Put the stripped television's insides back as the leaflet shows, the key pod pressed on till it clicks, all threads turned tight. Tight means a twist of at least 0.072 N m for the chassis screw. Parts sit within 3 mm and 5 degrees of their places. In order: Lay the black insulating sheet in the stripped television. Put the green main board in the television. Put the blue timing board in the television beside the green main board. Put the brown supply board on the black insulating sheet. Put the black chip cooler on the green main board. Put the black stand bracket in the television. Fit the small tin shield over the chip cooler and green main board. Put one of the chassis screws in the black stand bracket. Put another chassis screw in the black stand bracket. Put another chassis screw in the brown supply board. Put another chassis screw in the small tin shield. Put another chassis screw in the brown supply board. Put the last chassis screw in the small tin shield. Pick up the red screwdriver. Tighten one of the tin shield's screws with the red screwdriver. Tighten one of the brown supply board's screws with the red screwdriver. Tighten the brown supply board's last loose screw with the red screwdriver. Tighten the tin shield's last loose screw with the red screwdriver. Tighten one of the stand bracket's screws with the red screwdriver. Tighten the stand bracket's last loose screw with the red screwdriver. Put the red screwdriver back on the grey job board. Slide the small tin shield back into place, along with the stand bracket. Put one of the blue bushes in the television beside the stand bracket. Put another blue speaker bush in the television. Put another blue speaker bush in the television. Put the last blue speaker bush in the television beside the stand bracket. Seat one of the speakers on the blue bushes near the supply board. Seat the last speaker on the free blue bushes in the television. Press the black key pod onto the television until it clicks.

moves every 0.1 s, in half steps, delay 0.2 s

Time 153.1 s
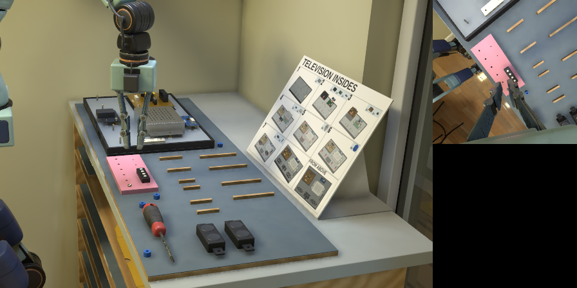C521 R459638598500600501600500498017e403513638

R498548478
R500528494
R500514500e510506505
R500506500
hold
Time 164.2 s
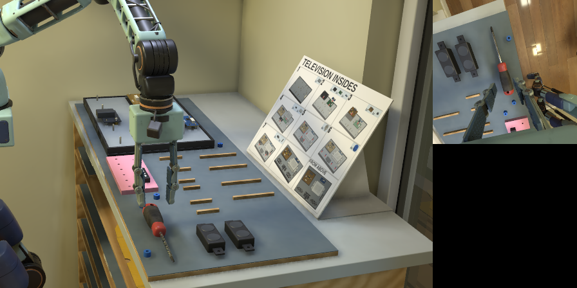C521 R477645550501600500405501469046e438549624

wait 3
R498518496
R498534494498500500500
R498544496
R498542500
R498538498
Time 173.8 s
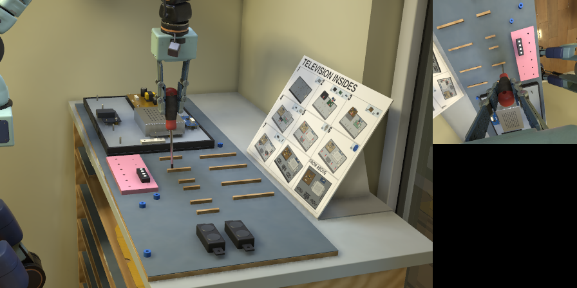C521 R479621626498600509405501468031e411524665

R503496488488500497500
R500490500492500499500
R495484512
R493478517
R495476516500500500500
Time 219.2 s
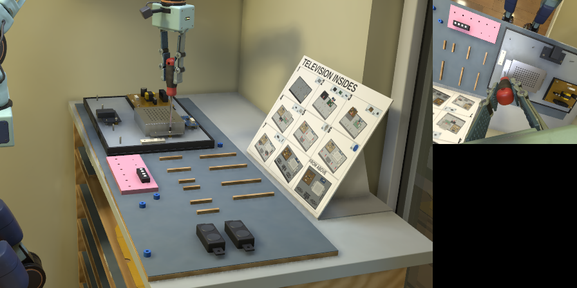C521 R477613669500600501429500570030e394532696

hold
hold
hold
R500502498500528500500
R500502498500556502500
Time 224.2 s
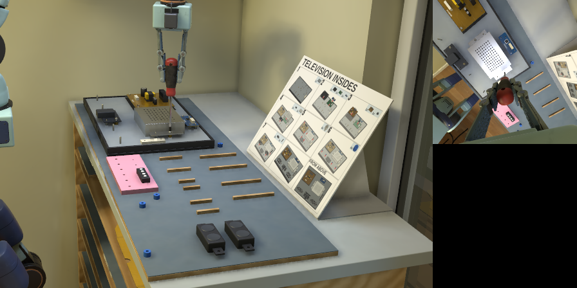C521 R476613669501600500600499495030e394513661

R500504502500572500500
R500504500500574500500
R500504500500576500500
R500504502500570500500
R500504502500544500500
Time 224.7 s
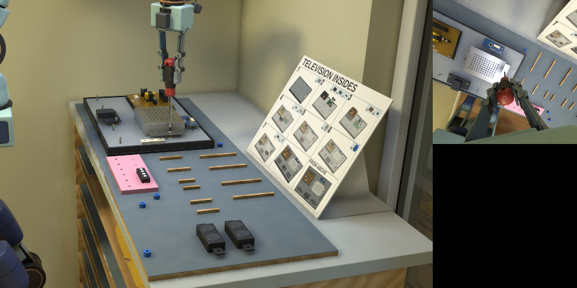C521 R476613669500600500578500437030e393514665

hold
R500502500
hold
R500502500500506500500
R500504500500528500500e499504516
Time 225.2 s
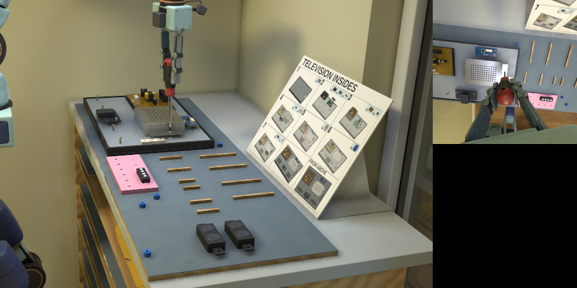C521 R476613669501600500564500423030e393514666

R500502500500552500500
R500502502500564500500
R500502502500566500500
R500502502500566500500
R500502502500562500500
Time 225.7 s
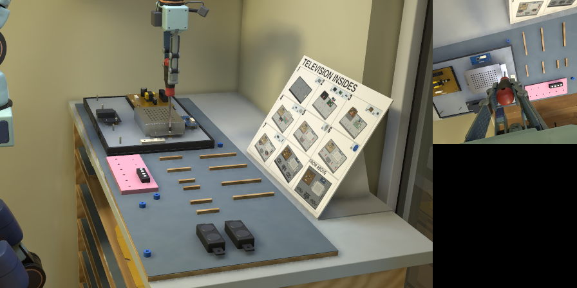C521 R476613669501600500524500403030e392515670

R500502500500538500500
R500502500500514500500
hold
hold
R502502500500528500500e501508516
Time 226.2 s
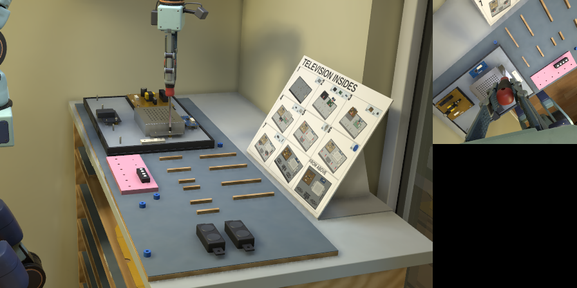C521 R476613669501600500494500400030e392516672

R502502500500556500500
R500502502500564500500
R500502502500566500500
R500502500500566500500
R502502502500562500500
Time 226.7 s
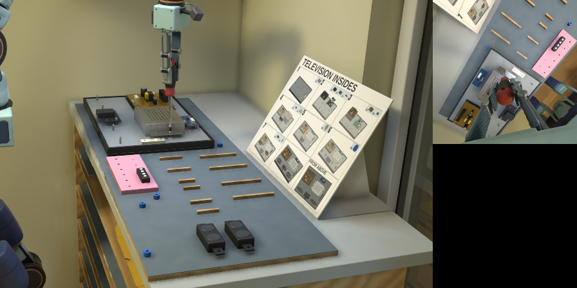C521 R476613669500600500451500413030e392518677

R502502500498538500500e502514522
R500502500500512500500
R500502500500502500500
hold
R500502500500504500500
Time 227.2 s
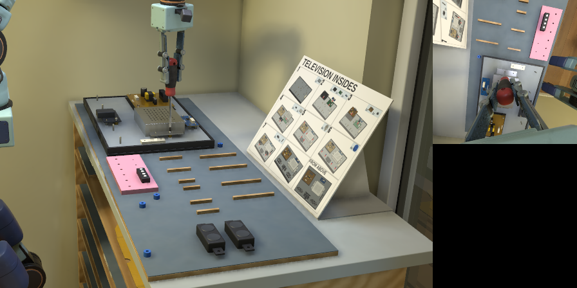C521 R476613669500600500428500431030e392520680

R500502500500528500500
R500504500500552500500
R502504500500564500500
R502504500498566500500
R502504502498566500500e502524532
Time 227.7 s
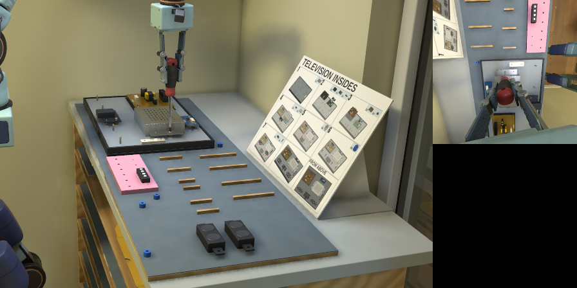C521 R476613669500600500409500458030e392522683

R500504500498560500500
R500504500498538500500
R500504500500514500500
hold
hold
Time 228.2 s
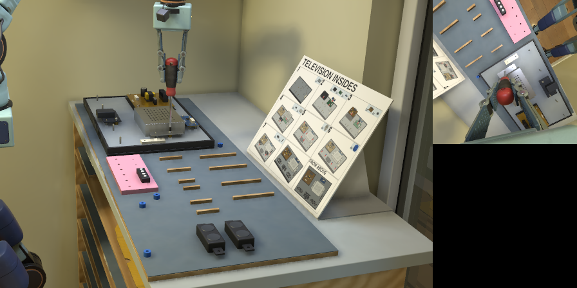C521 R476613669500600500400500498030e392526688

R500502500500528500500
R502502500500556500500
R502502500498564500500
R502502500498566500500e506526532
R500502500500566500500
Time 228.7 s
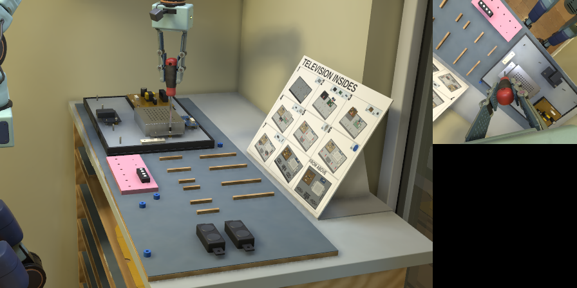C521 R477613669500600500405500531030e393528691

R500502500500560500500
R500502500498538500500
hold
hold
hold
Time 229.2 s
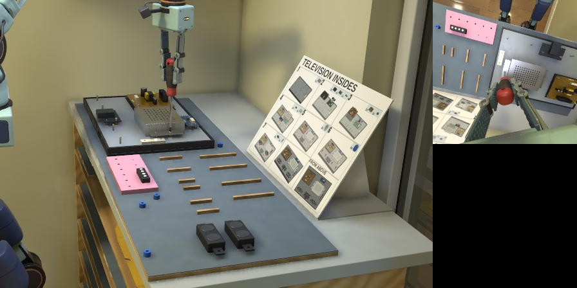C521 R477613669500600500426500567030e394532696

R500502498500528500500
R500502498500556500500
R500502500498564500500e506530524
R500502500498564500500
R500500500498566500500
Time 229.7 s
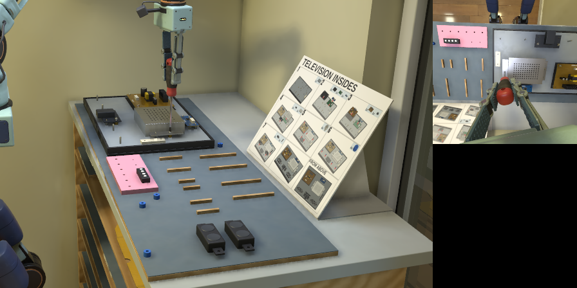C521 R477613669500600500452500588030e394536699

R500500498500562500500
R500500500500538502500
R500500500
hold
R498500500500502500500
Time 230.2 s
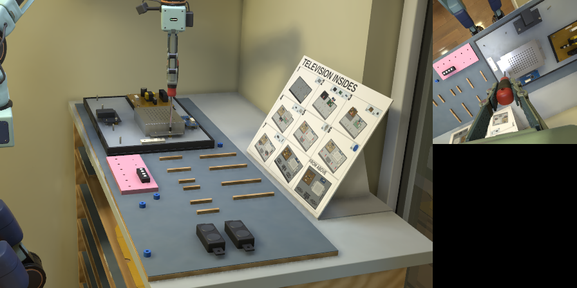C521 R477613669500600500491500600030e395540702

hold
R500500500
hold
R500488500
R500474500
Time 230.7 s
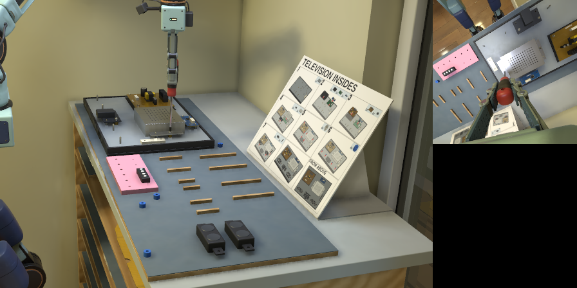C521 R477613669500600500491500600030e395540702

R499456508500496500500e496490496
R495448518502484500500e490486495
R493472541500448502500
R492488557500414502500
R490494559500396500500
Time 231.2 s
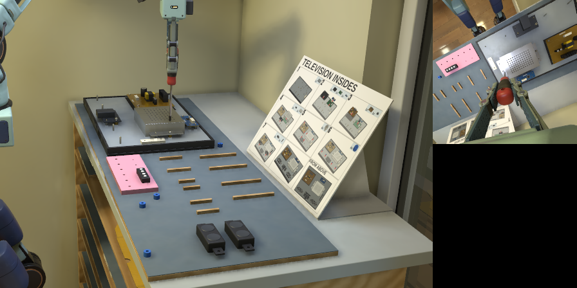C521 R476605674500600500473500596030e392537700

R492496559502388498500e475470482
R492500557502386500500e481474481
R492500557502386500500e486474479
R492498557502386500500
R492500555502388500500
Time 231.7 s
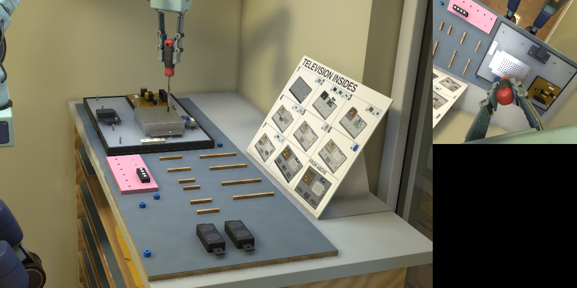C521 R474604690500600500403500525030e386529696

R492500557502386500500
R492500557500386500500e499488484
R492498557500386500500e501492490
R492500555502386500500e505492488
R492500555502386500500
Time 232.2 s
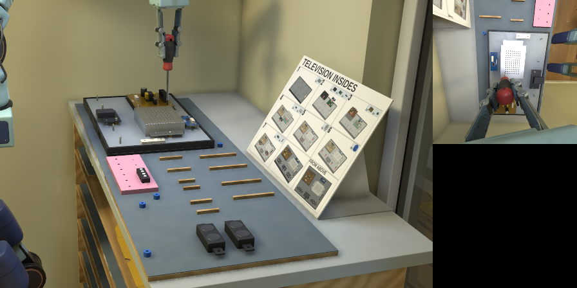C521 R471604706500600499433499426030e385525691

R492500557502386500500
R492500557502388500500
R492498557502386500500e512502499
R492498557502384500500
R492500557500386500500
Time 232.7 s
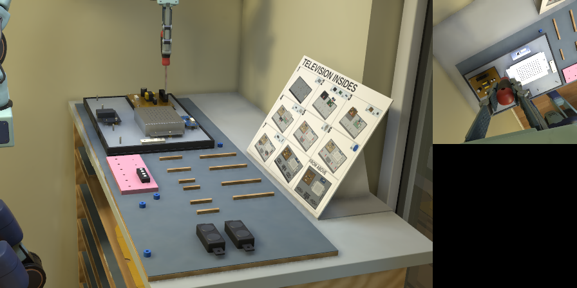C521 R469604721500600500535500406030e388524688

R494500555500388500500
R492500555502388500500
R492500555502388500500e517514509
R492500557502386500500
R492502557502386500500
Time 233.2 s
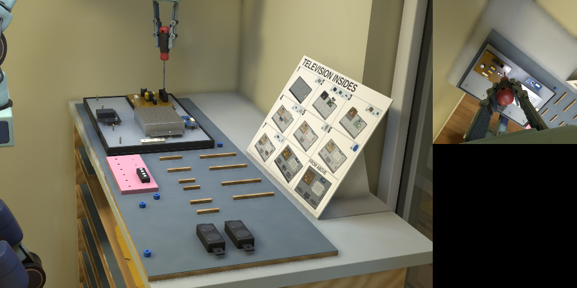C521 R467604737500600500599500487030e393527689

R492500557502386500500
R492500557502388500500
R492502557502386500500
R492508557502386500500e524536526
R494512555502392500500
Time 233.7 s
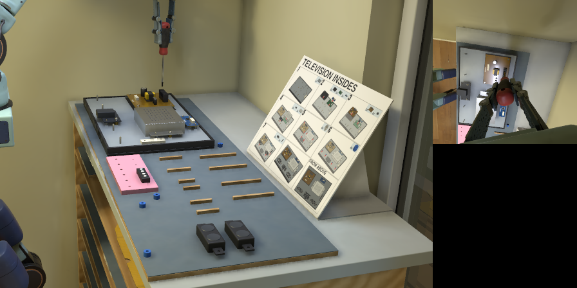C521 R464605752500600501557500582030e400533692

R491522549502416500500
R495530536502448500500
R497524520502472500500
R500512506500492500500
hold
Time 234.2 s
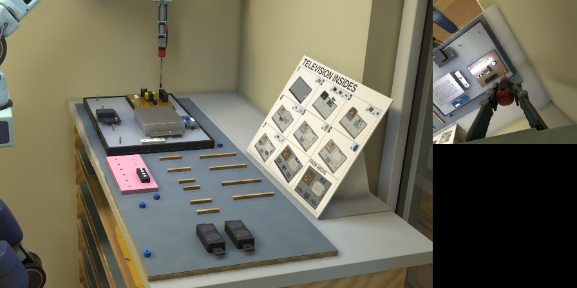C521 R463611764499600501493499600030e404542698

hold
R500498500500500500500
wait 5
R498502498
R496504498500500498500
R498506500
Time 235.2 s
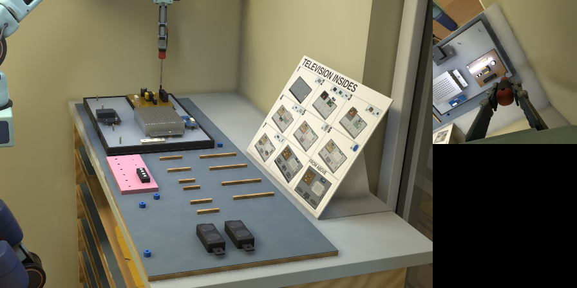C521 R463611763499600500494499600030e404542698

R500506500
R500508500
R500506500498508500500
R498504500498548500500
R500502498500592500500
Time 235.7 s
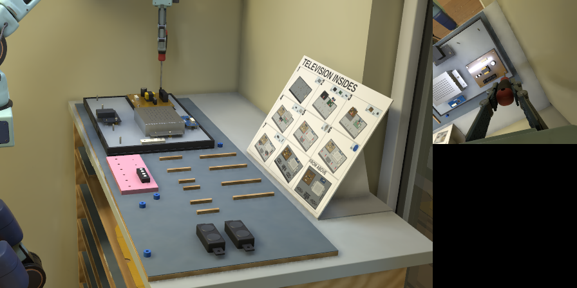C521 R463613763500600500496500600030e404542698

R500502498500612500500
R500502500498616500500
R498502500498616500500e487508517
R498502500498618500500
R498502500500614500500
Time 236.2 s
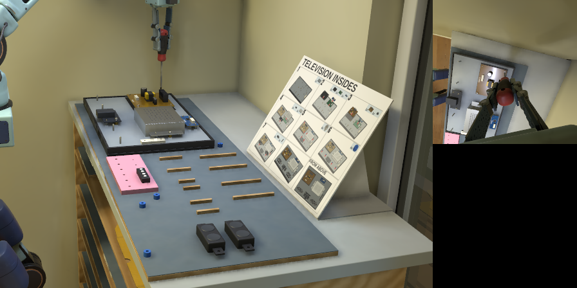C521 R463613763500600500582500557030e401542700

R500502500500616500500
R500500500500616502500
R500500500500616502500e489510515
R500500500500616500500
R498500500498614500500
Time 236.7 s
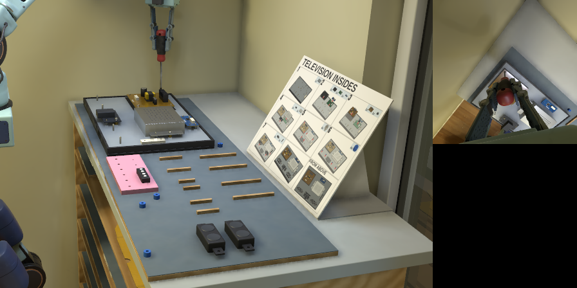C521 R463613763499600501588501452030e398544703

R500500500498614500500
R500500500500616500500
R500500500500616500500
R500500500500616500500
R500500500498614498500e487510515
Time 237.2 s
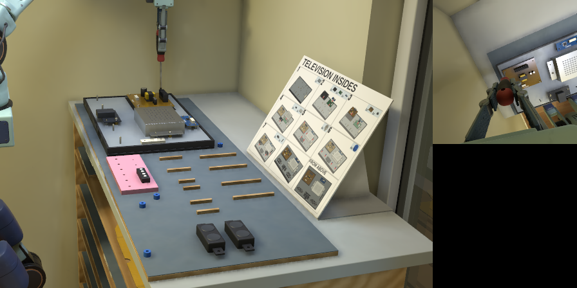C521 R462613763500600501497501400030e396546706

R500500500498614498500
R500500500498614500500
R500500498500616500500
R500500498500618498500e489512515
R500500500498616498500
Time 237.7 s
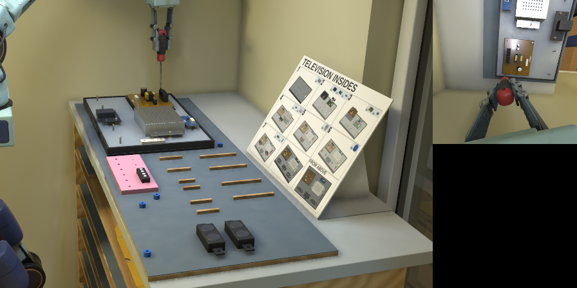C521 R462613763500600501410500457030e393548709

R500500500496614498500
R500500498498606500500
R500500498498568500500
R500500498498522500500
hold
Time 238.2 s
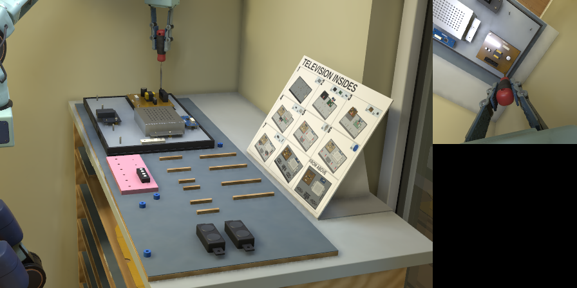C521 R462613763500600501412500548030e392550711

R500500498498500500500
hold
hold
hold
hold
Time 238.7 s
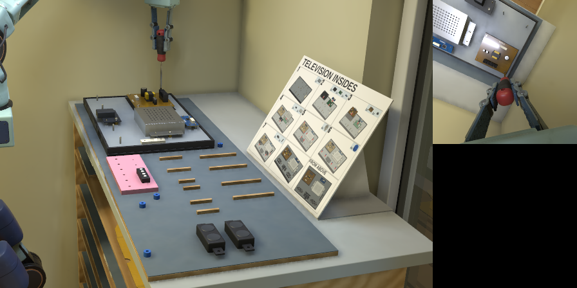C521 R462613763500600501413500550030e392551711

hold
R500494500498490500500
R500488500498476500500
R498490500498456500500
R498496500500438500500
R500500500502418500500e498492496
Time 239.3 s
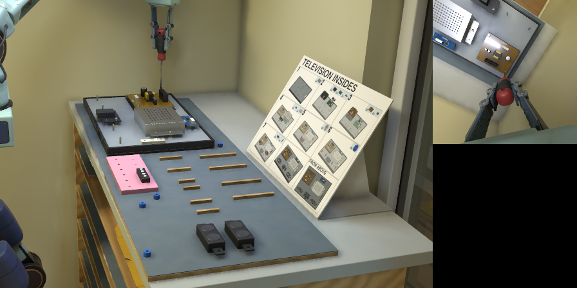C521 R462612763500600500407501538030e393550710

R500500500502402502500
R500498500500394500500
R500498500500396500500
R500500500500394500500
R500500500502394500500e504490496
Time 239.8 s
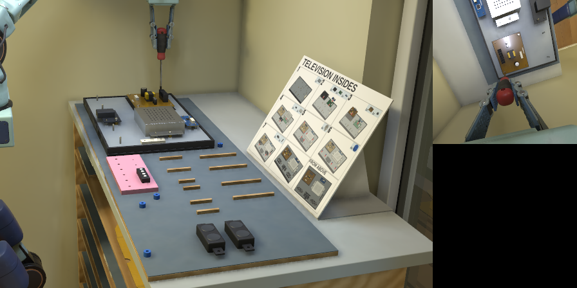C521 R462612763501600500411501455030e394548708

R500500500502394500500
R498500500500392500500
R500500498498394500500
R502498500500394500500
R502498500500396502500
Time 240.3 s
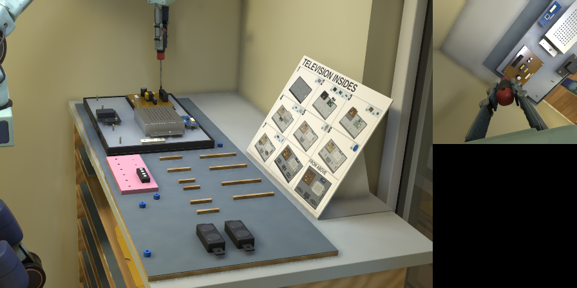C521 R462612763500600500502500400030e395546706

R500500500500394502500e508500493
R500502500500394500500
R498500500502392500500
R500498500502394500500
R502500500500396500500
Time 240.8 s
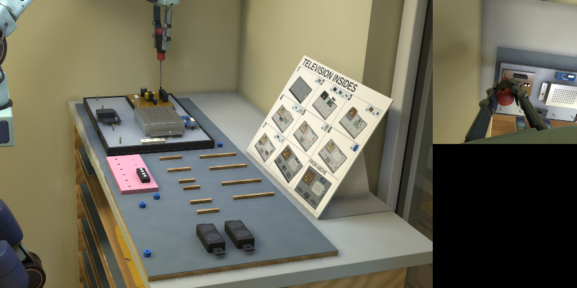C521 R462612763500600500580500440030e398544704

R500500502500396500500
R498500500500394500500e506498494
R500498500500392500500
R500500500500392500500
R500500500500396500500
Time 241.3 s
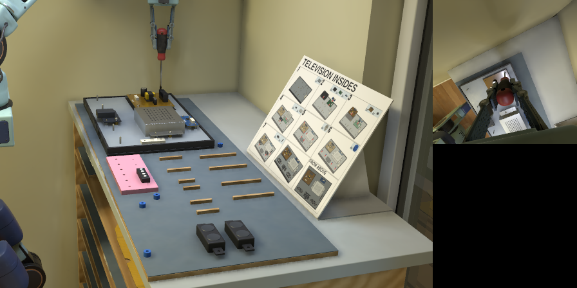C521 R462612763500600500593500536030e401543701

R500500500502402500500
R500498500502438500500
hold
R498500500500498500500
hold
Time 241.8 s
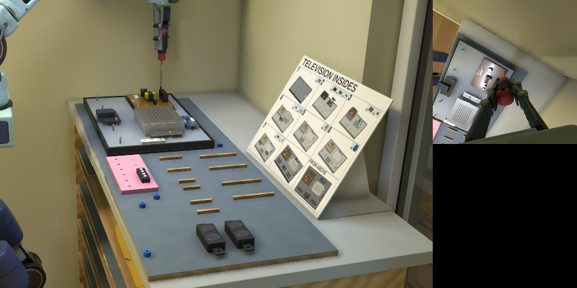C521 R463612763500600500542500591030e402542699

R500500500
R500504500
R500508498
R500508498
R500506500498506500500
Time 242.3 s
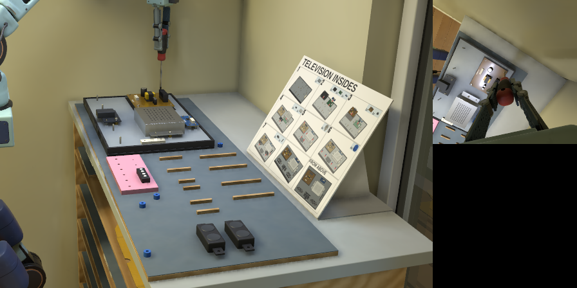C521 R463613763500600500542499591030e402542699

R500506500498548502500e495510512
R500506500498592502500
R498506500498610500500
R498506500498614500500
R500506500498616500500
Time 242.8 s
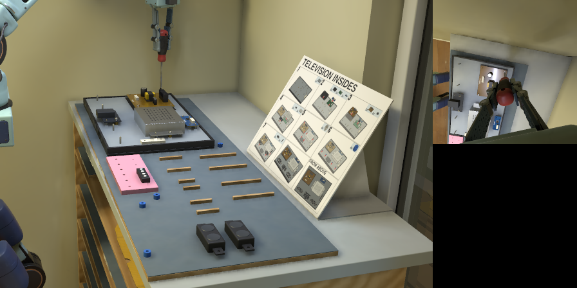C521 R463613763500600500584500555030e401543701

R500506500498616502500
R500506500498616500500e485510513
R498506500500616500500
R498506500498616500500
R500506502498616500500
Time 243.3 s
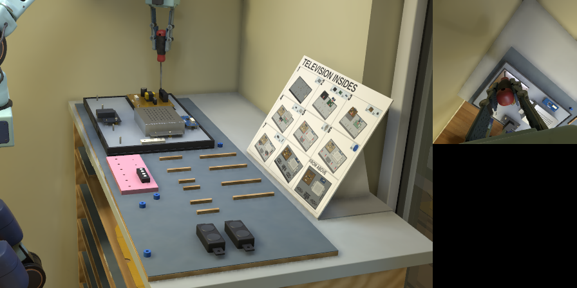C521 R462613763500600501587501451030e398544704

R500506500498614500500
R500506500500616500500e485510513
R500506500500618500500
R500506502498616500500
R500506502498616500500
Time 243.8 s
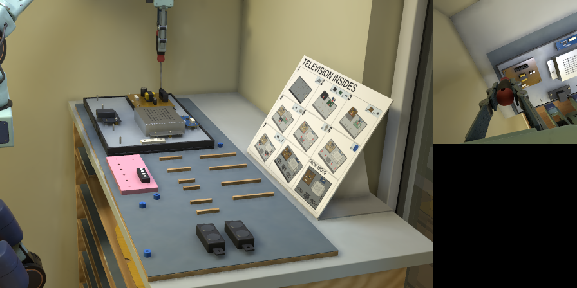C521 R462613763500600501496501400030e395546706

R500506500500616500500
R498506500500616500500
R498506502498616500500e487516517
R500506502498616500500
R500506502498616500500
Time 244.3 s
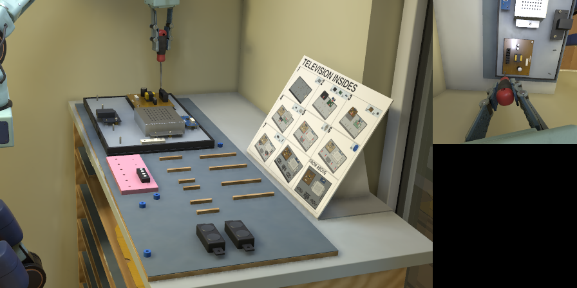C521 R462613763500600501409501458030e393549709

R500506500498618500500
R500506500498610500500
R500506500498568500500
R498506500498524500500
hold
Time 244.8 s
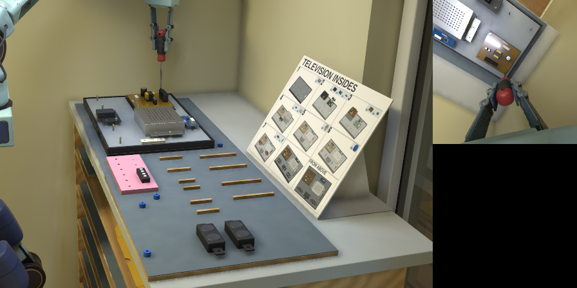C521 R462613764500600501412500548030e392551711

hold
R500496500500490500500
R500490500500476500500
R500488498500456500500
R500494498500438500500e504498500
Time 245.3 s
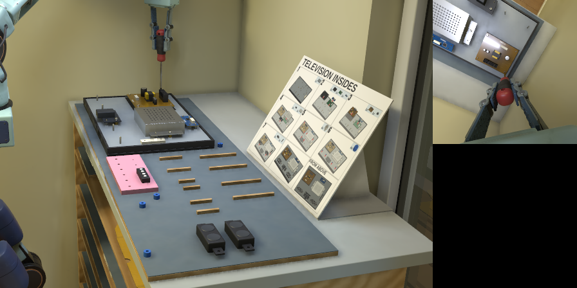C521 R462612764501600500409501542030e392550711

R500500500500416500500
R500502502500402500500
R500498500500398500500
R500498498500396500500
R500500500500394500500
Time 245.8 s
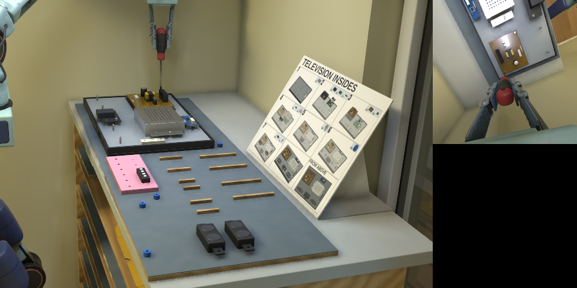C521 R462612763501600500407501464030e393548709

R500500500500394500500e506494494
R502498500500394500500
R500500500500394502500
R500500500500394502500
R500500500500394500500
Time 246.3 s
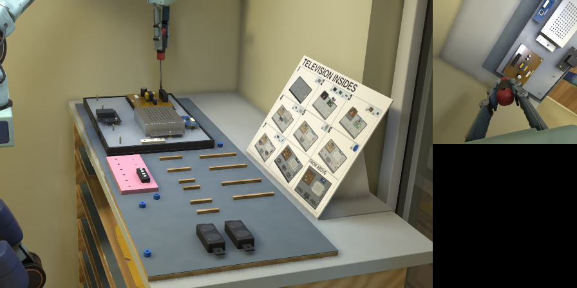C521 R462612763500600500481500402030e395546707

R500500500502394500500e504494494
R500500500502394500500
R500500500500396500500
R500498500500392500500
R500500500500394500500
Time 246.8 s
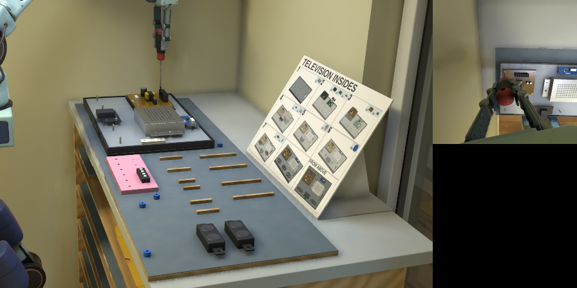C521 R462612763500600501573501432030e397545704

R500500500500394500500
R500500500500396500500e506498496
R500498500500394500500
R500500500500394500500
R500500500500392500500
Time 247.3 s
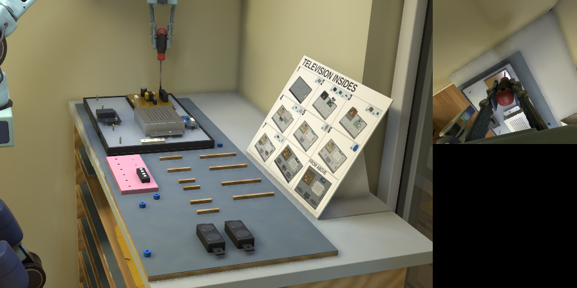C521 R462612763500600500597500525030e400544702

R500500500502396500500
R500500500502402500500
R500498500500440500500
R500498500500478500500
hold
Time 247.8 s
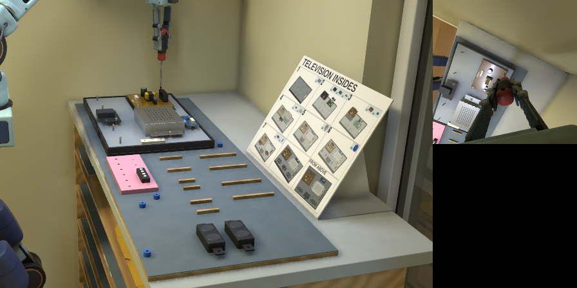C521 R463612763500600500543500590030e402542699

hold
R498504500
R498508500
R500508500
R500506500500506502500
